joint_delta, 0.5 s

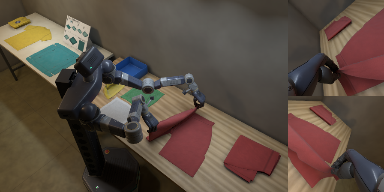R joints 18 101 -98 110 71 -99 126, 423 -68 979, -7 5 -100, 82 -57 -8, 0, tips 15 38 126, 22 52 126, 5 52 126, -12 47 122, -28 49 109. L joints 7 71 0 26 20 -71 -39, 729 214 919, -7 4 -100, -86 50 8, 1, tips 15 -38 125, 19 -55 126, 5 -53 125, -12 -47 122, -28 -49 109. Torso joints 576. Base. Camera 582 -1111 2305, -14 71 -69, 99 13 -6

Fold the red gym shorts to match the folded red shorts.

R501500501501500500500500t504537482i496480491m500490495r500501500l500500500 L513458501581501459502499t504467484i501521491m500508496r500500500l500500500 B514490500
